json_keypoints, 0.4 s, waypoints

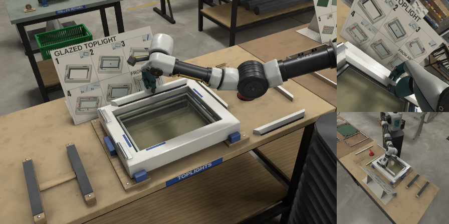R 638 -437 1013, -3 9 -100, 35 -93 -9, 11, tips 15 34 124, 23 60 125, 6 60 125, -10 43 56, -22 41 51. Base. Camera 652 597 1697, -5 -79 -61, -99 11 -6
{"arm": {"points": [641.2, -447.5, 1132.5, 632.6, -422.2, 1014.5, 643.2, -450.8, 1011.6], "thumb": [15.1, 34.1, 124.1], "index": [23.3, 59.7, 125.1], "middle": [5.9, 59.8, 125.0], "ring": [-9.9, 43.1, 55.7], "little": [-21.7, 41.4, 50.6]}, "base": [0.0, 0.0, 0.000]}

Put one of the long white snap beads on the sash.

{"arm": {"points": [641.0, -449.8, 1121.5, 630.9, -432.3, 1002.8, 637.8, -450.9, 1001.2], "thumb": [16.3, 46.6, 119.7], "index": [22.4, 53.6, 123.0], "middle": [5.4, 53.7, 122.1], "ring": [-10.0, 42.5, 55.9], "little": [-21.0, 40.6, 51.1]}}
